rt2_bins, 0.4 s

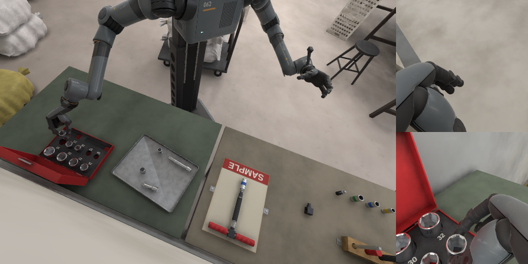R 164 -789 70, 55 -20 -81, -45 -89 -8, 14, tips 16 24 123, 25 64 125, 6 45 63, -14 43 57. L 559 232 342, 27 -95 17, -93 -31 -20, 96, tips 17 13 122, 29 -106 124, 6 -107 125, -18 -107 121. Base. Camera 767 -516 854, -37 32 -87, 49 87 11

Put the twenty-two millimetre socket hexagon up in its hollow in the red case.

0 129 108 120 128 128 128 255 128 128 128 128 128 128 128 128 128 128 128 128 128 128 128 128 128 128 0 128 128 128 128 128 128 128 128 128 128 128 128 128 128 128
